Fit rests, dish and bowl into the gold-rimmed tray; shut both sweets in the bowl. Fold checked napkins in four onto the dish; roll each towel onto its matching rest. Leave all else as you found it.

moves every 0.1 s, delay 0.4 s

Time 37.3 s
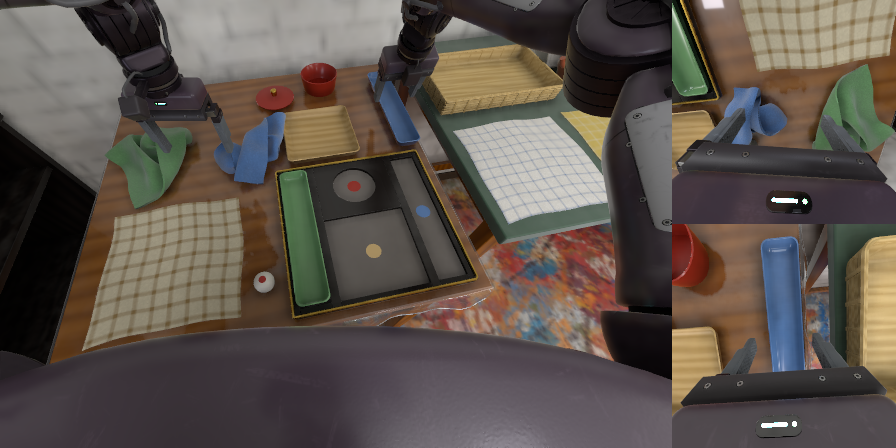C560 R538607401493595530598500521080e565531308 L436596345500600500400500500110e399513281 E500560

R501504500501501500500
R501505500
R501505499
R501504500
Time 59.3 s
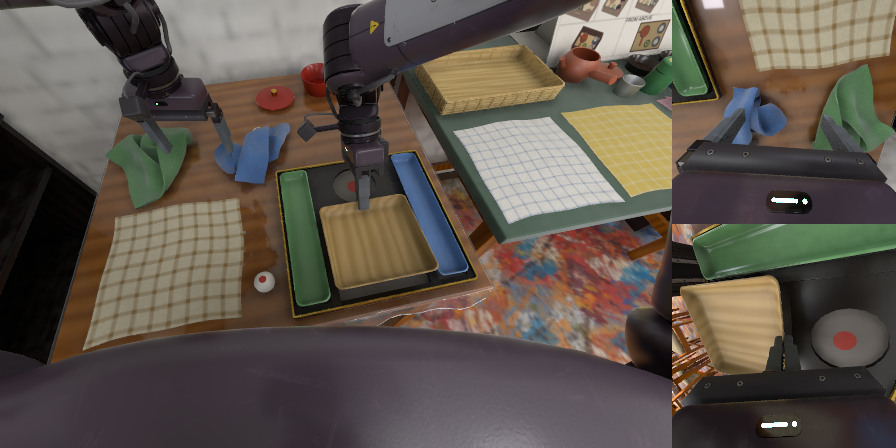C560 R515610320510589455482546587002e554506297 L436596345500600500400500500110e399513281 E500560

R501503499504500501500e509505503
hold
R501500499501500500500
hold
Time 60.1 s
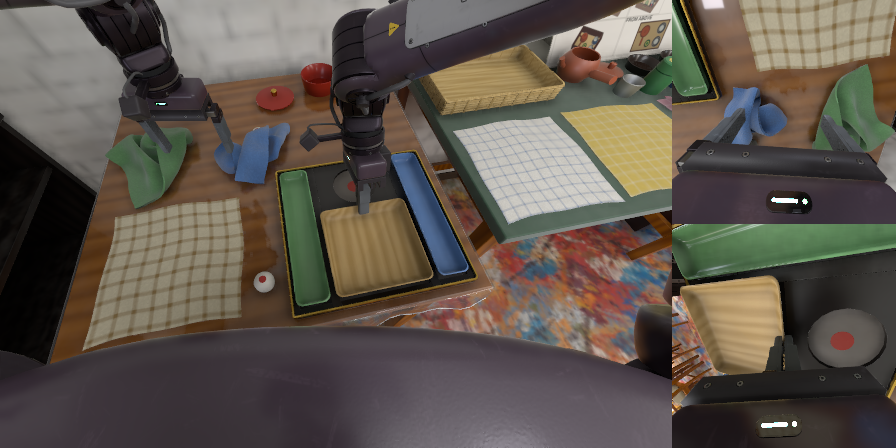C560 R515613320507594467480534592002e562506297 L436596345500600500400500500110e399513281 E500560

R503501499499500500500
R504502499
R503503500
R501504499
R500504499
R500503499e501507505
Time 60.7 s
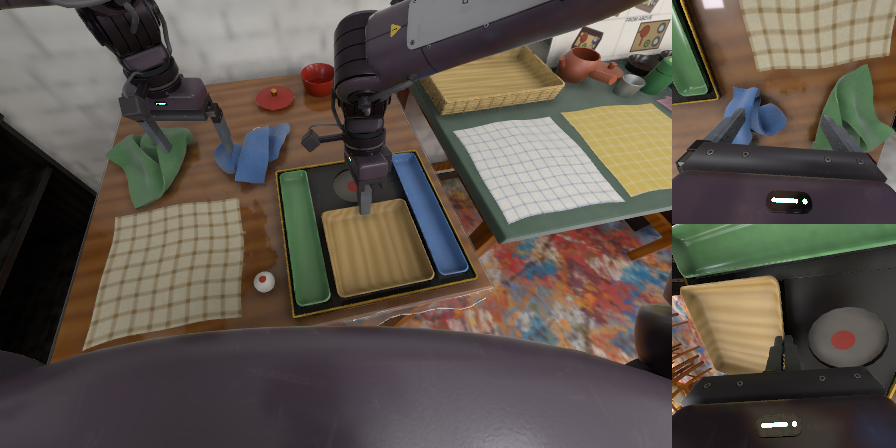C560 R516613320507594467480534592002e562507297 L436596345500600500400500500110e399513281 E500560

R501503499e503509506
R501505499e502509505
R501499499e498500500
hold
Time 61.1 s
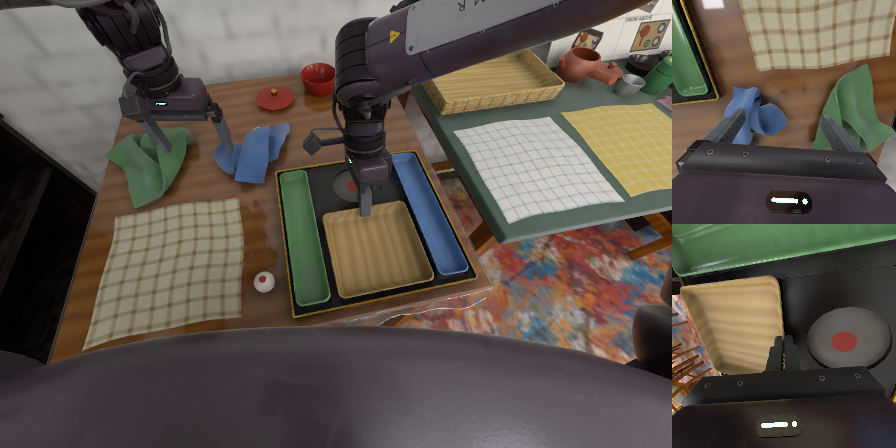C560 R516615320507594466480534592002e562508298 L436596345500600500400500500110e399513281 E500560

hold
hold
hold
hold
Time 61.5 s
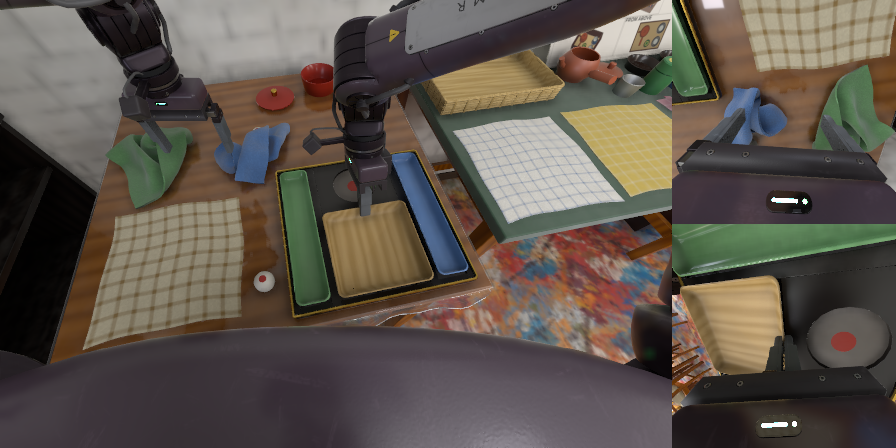C560 R516615321507594467480534592002e563509299 L436596345500600500400500500110e399513281 E500560

R501500499500500500510
R501499499500500500508
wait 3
R501501499
hold
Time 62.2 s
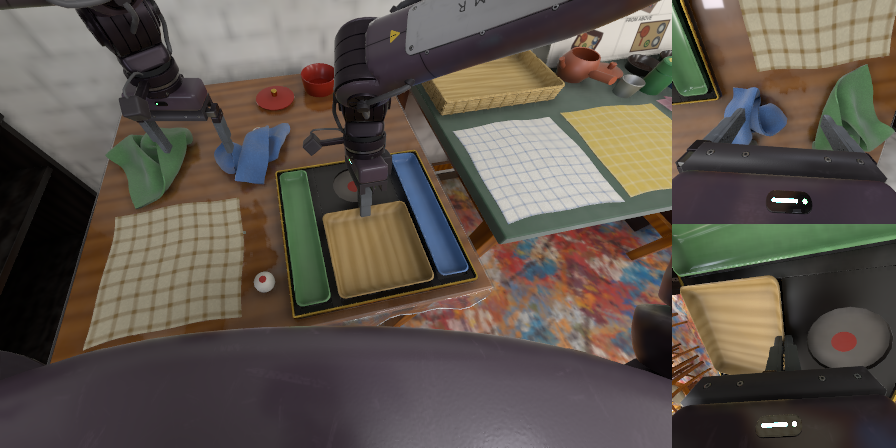C560 R516615320507594467480534592002e563509299 L436596345500600500400500500110e399513281 E500560

R501500499
R501499498
hold
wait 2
R500492502
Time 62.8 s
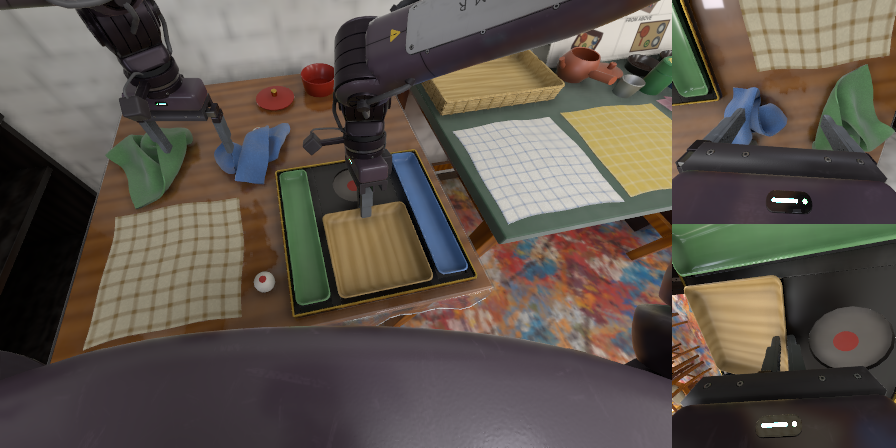C560 R516615320507594466480534592010e563508299 L436597345500600500400500500110e399513281 E500560

R499484505
R499481507
R500483506
R500490503
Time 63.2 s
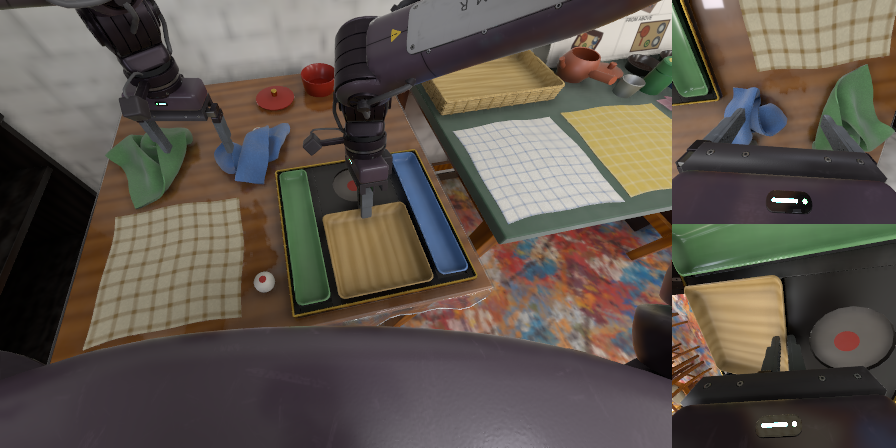C560 R516615320507594466480534592010e563508299 L436596345500600500400500500110e399513281 E500560

hold
R501499499
hold
R502499499501500500490
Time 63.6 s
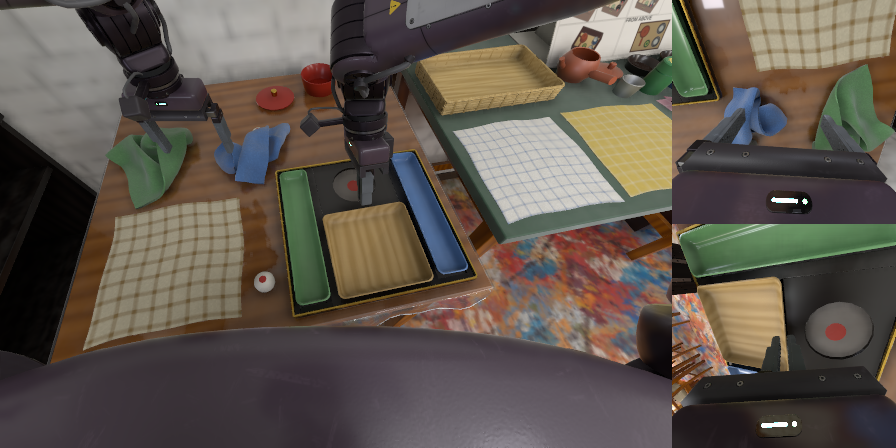C560 R516607323507594467480534592010e562505296 L436596345500600500400500500110e399513281 E500560

R506499499502500501500
R512497498504500501500
R519495498506500501500
R523494497508500502500e529495491
R525494497508500502500e534500491
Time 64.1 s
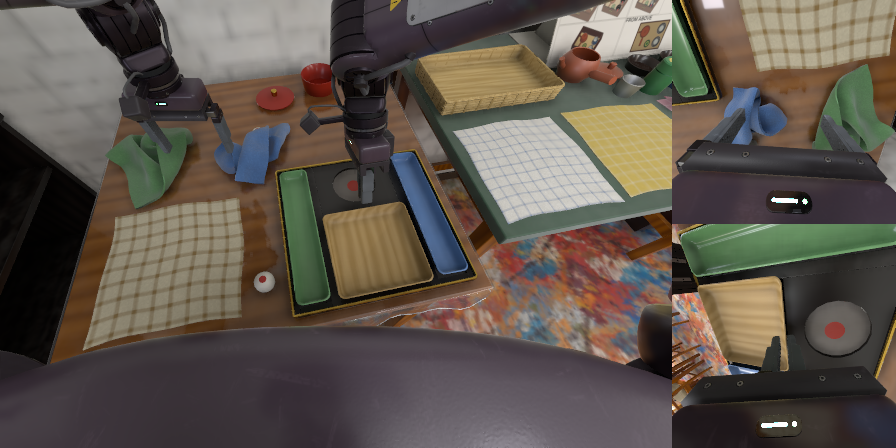C560 R516607323507594467480533592010e562505296 L436597345500600500400500500110e399513281 E500560

R526494498508500501500e535503492
R525497499508500501500e534506492
R525499499508500502500e534509491
R525503500507500501500e532512492
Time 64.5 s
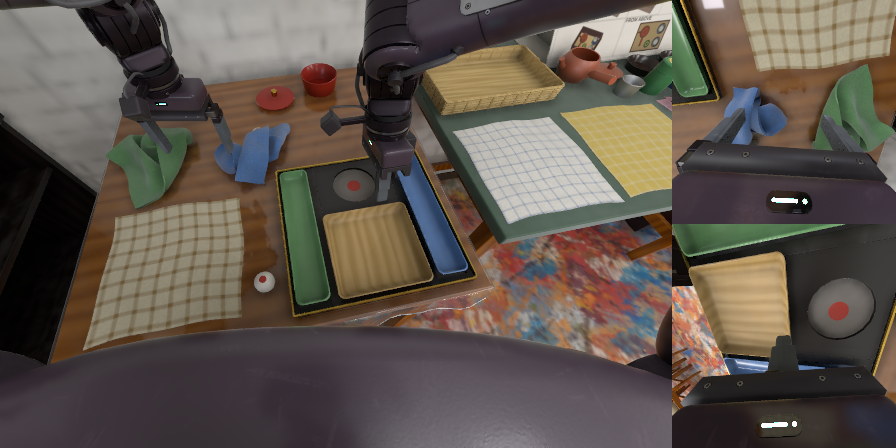C560 R524605323504597477480524595000e572502292 L436597345500600500400500500110e399513281 E500560

R525505501507500501500e528511492
R524508501507500501500e527513492
R523509501506500501500e526516493
R519514501504500501500e519516496
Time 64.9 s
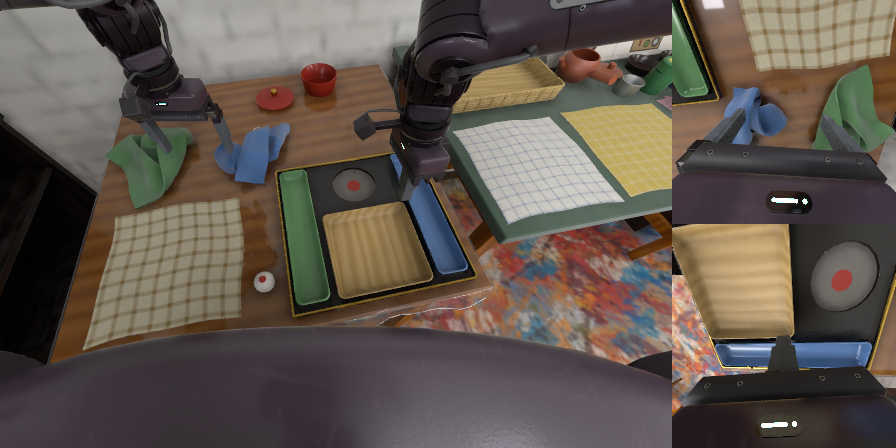C560 R535604322502599489479512597000e588504288 L436597345500600500400500500110e399513281 E500560

R512519501503500500500e512517502
R506517500502500500500e506516506
R502512500e504512506
R501506499e501507504
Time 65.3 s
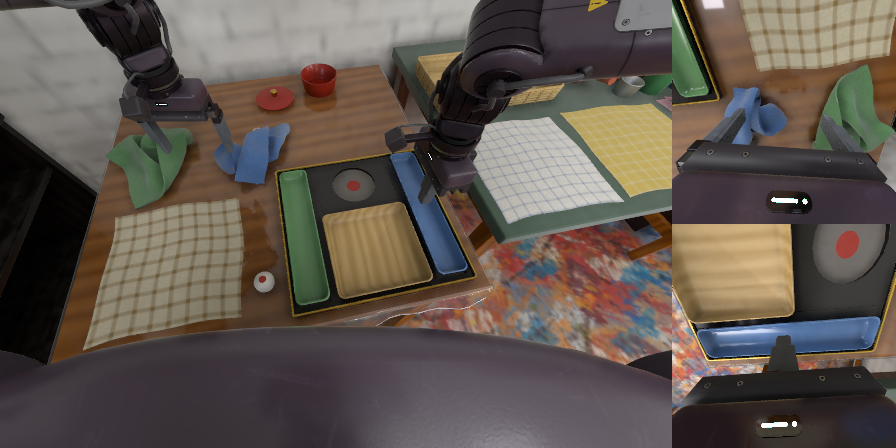C560 R545608324500600498479502598000e601511284 L435597345500600500400500500110e399513282 E500560

hold
hold
hold
hold
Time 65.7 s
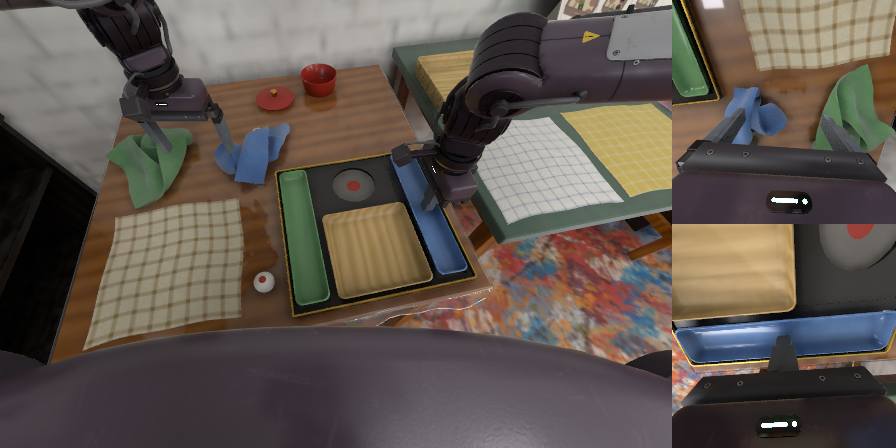C560 R548615324500600500479500598000e605517285 L436597345500600500400500500110e399513282 E500560

hold
R500499500
hold
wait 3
R501500500
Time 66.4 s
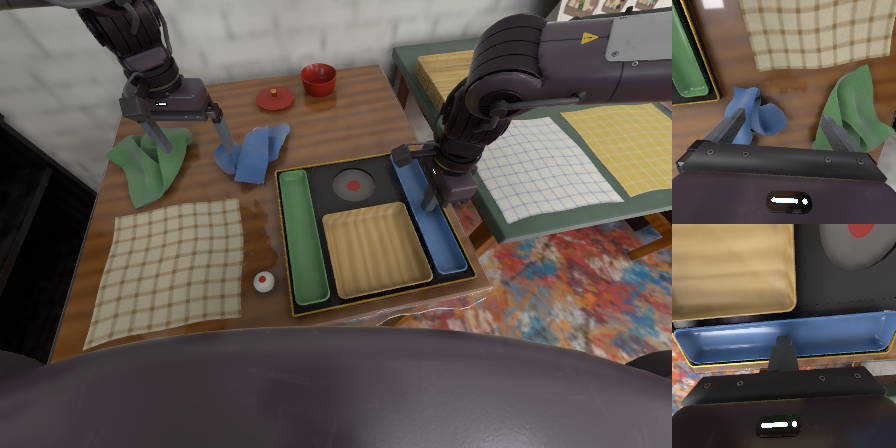C560 R548615324500600500479500598000e605517285 L435597345500600500400500500110e399513282 E500560

R502500500
R503500500
R504499500
R504499500
R504499499
R504500499
R504500500
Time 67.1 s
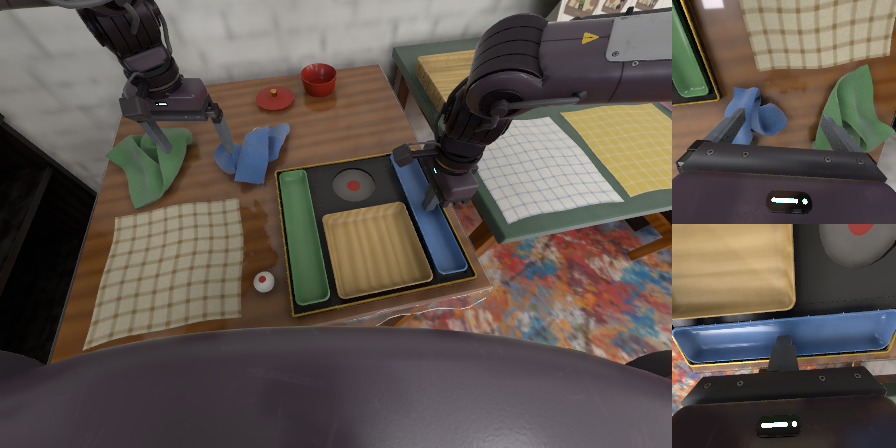C560 R548615324500600500479500598000e605517285 L436597345500600500400500500110e399513282 E500560

R503499500
hold
R502500499
hold
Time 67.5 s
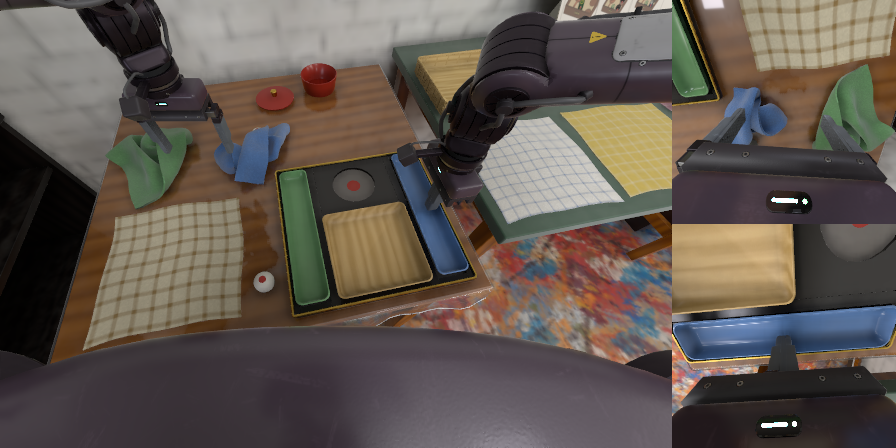C560 R550615324500600500479500598000e606518284 L435597345500600500400500500110e399513282 E500560

hold
hold
hold
R500500499
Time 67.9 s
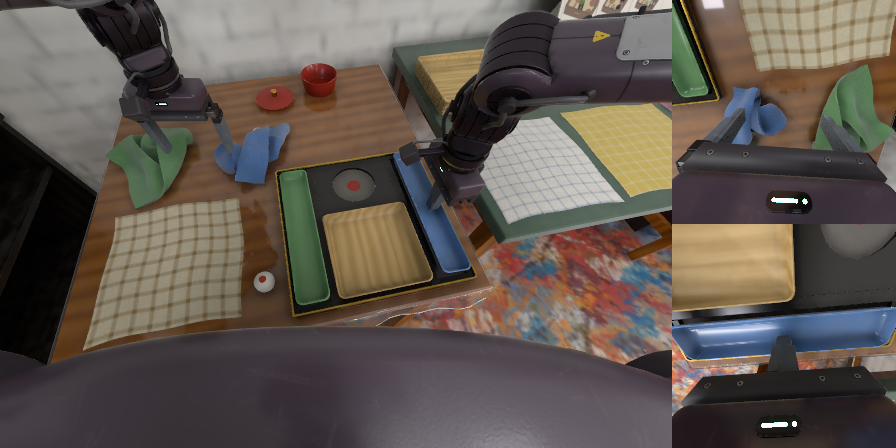C560 R551615325500600500479500598000e607518284 L436597345500600500400500500110e399513282 E500560

R499500499
R498499499
R498499499
R497498498
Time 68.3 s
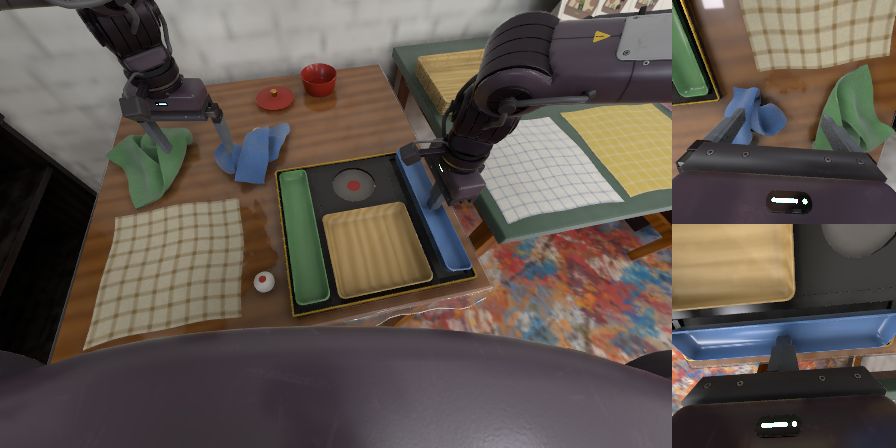C560 R551615325500600500479500598000e607518284 L436597345500600500400500500110e399513282 E500560

R497498498
R497498499
R497499499
R497499499
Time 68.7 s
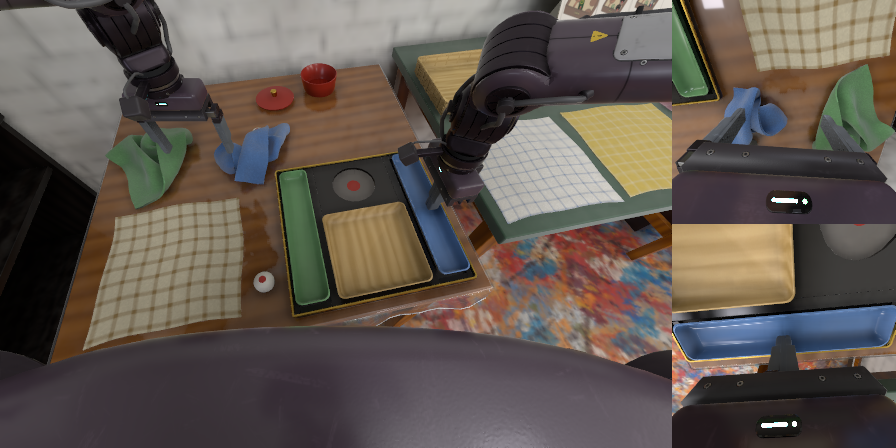C560 R550615325500600500479500598000e606518284 L435597345500600500400500500110e399513282 E500560

R497498499
R497498498
R498498498
R498499499
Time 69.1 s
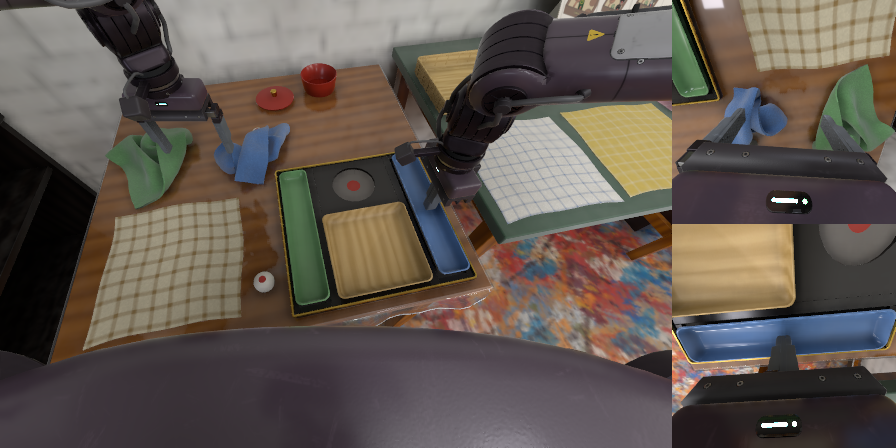C560 R549614324500600500479500598000e606517284 L436597345500600500400500500110e399513282 E500560

hold
R499499499
R500499499
hold
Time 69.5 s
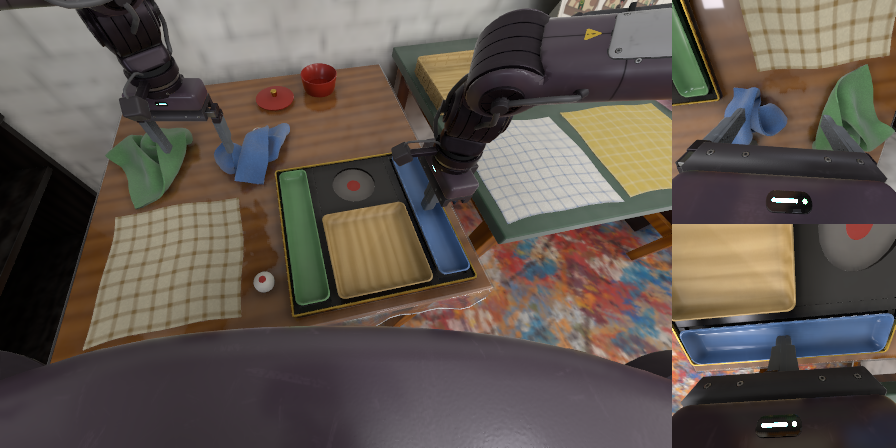C560 R547614324500600500479500598000e605517285 L436597345500600500400500500110e399513282 E500560

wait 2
R500490499
R500481499
R500478499
R500479499
